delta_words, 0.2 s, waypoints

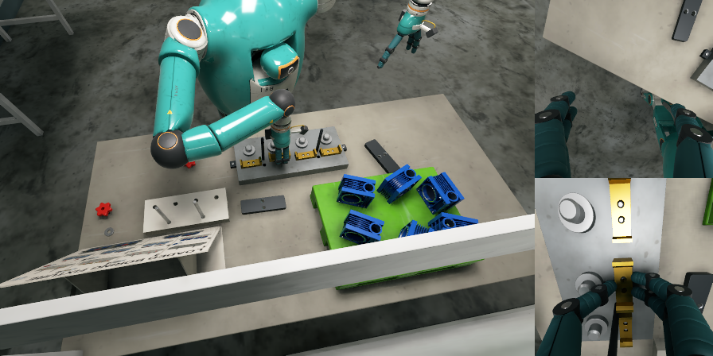R 30 757 527, 0 100 0, 18 0 -98, 19, tips 0 -18 145, 12 18 146, -12 17 146. L 430 601 823, 0 100 0, -83 1 -56, 126, tips 0 75 145, 12 -74 147, -12 -74 147. Base. Camera 822, -1 87 50, 100 1 0

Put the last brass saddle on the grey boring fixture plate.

R left 1 tipaway 0 close 15t500515494i500489496m500489496 L right 0 B500500500
